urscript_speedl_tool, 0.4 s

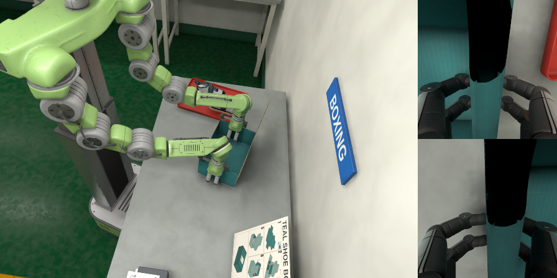R 113 1183 647, 0 100 -1, 38 0 92, 5, tips 19 -6 128, 18 15 129, -18 15 129, -18 -6 130. L 214 1185 894, 0 100 0, 38 0 92, 5, tips 18 9 129, 18 -12 128, -18 -12 130, -18 8 130. Base. Camera 2014, 6 80 59, 100 -7 0

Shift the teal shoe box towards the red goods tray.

speedl(in_tool([0.000, -0.001, 0.020, -0.01, 0.00, -0.01]), a=5) # right
rq_move(255) # right
set_thumb([0.000, 0.000, 0.000]) # right
set_index([0.000, 0.000, 0.000]) # right
set_middle([0.000, 0.000, 0.000]) # right
set_ring([0.000, 0.000, 0.000]) # right
speedl(in_tool([0.000, -0.001, 0.018, 0.00, 0.00, 0.00]), a=5) # left
rq_move(255) # left
set_thumb([0.000, 0.000, 0.000]) # left
set_index([0.000, 0.000, 0.000]) # left
set_middle([0.000, 0.000, 0.000]) # left
set_ring([0.000, 0.000, 0.000]) # left
set_base([0.000, 0.000, 0.000])
